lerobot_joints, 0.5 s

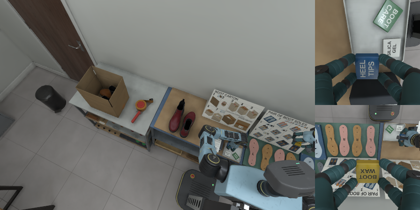R joints 126 59 -107 111 112 -97 -40, 422 -244 493, 0 0 -100, -1 100 0, 35, tips 18 -25 131, 19 26 131, -19 26 131, -19 -25 131. L joints 55 12 -95 78 57 -72 66, 401 1 84, 0 0 -100, -99 12 0, 35, tips 19 25 131, 19 -27 131, -19 -26 131, -19 25 131. Torso joints 936. Base. Camera -128 443 1482, 41 17 -89, 38 -93 0
{"right_j1.pos": 126.4, "right_j2.pos": 59.4, "right_j3.pos": -106.8, "right_j4.pos": 111.0, "right_j5.pos": 112.1, "right_j6.pos": -97.2, "right_j7.pos": -40.2, "right_grip.pos": 32, "right_thumb_x.pos": 18.3, "right_thumb_y.pos": -25.1, "right_thumb_z.pos": 131.0, "right_index_x.pos": 18.6, "right_index_y.pos": 26.3, "right_index_z.pos": 130.8, "right_middle_x.pos": -18.6, "right_middle_y.pos": 25.9, "right_middle_z.pos": 131.0, "right_ring_x.pos": -18.6, "right_ring_y.pos": -25.5, "right_ring_z.pos": 131.1, "left_j1.pos": 54.7, "left_j2.pos": 12.4, "left_j3.pos": -95.4, "left_j4.pos": 78.4, "left_j5.pos": 57.1, "left_j6.pos": -71.7, "left_j7.pos": 66.1, "left_grip.pos": 31, "left_thumb_x.pos": 18.5, "left_thumb_y.pos": 24.6, "left_thumb_z.pos": 130.7, "left_index_x.pos": 18.6, "left_index_y.pos": -26.6, "left_index_z.pos": 131.0, "left_middle_x.pos": -18.6, "left_middle_y.pos": -26.0, "left_middle_z.pos": 131.0, "left_ring_x.pos": -18.6, "left_ring_y.pos": 25.4, "left_ring_z.pos": 130.9, "t1.pos": 936.2, "forward.pos": 0.0, "left.pos": 0.0, "turn_left.pos": 0.0}

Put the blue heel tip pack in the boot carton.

{"right_j1.pos": 126.4, "right_j2.pos": 59.5, "right_j3.pos": -106.8, "right_j4.pos": 111.2, "right_j5.pos": 112.0, "right_j6.pos": -97.1, "right_j7.pos": -40.1, "right_grip.pos": 18, "right_thumb_x.pos": 18.3, "right_thumb_y.pos": -18.1, "right_thumb_z.pos": 129.4, "right_index_x.pos": 18.6, "right_index_y.pos": 14.5, "right_index_z.pos": 128.1, "right_middle_x.pos": -18.6, "right_middle_y.pos": 14.0, "right_middle_z.pos": 128.3, "right_ring_x.pos": -18.6, "right_ring_y.pos": -13.6, "right_ring_z.pos": 128.5, "left_j1.pos": 70.0, "left_j2.pos": 16.9, "left_j3.pos": -89.7, "left_j4.pos": 92.9, "left_j5.pos": 70.2, "left_j6.pos": -85.5, "left_j7.pos": 39.4, "left_grip.pos": 18, "left_thumb_x.pos": 18.5, "left_thumb_y.pos": 16.8, "left_thumb_z.pos": 128.6, "left_index_x.pos": 18.6, "left_index_y.pos": -13.6, "left_index_z.pos": 127.5, "left_middle_x.pos": -18.6, "left_middle_y.pos": -14.7, "left_middle_z.pos": 127.4, "left_ring_x.pos": -18.6, "left_ring_y.pos": 13.7, "left_ring_z.pos": 127.5, "t1.pos": 937.1, "forward.pos": 0.0, "left.pos": -0.1, "turn_left.pos": 0.0}
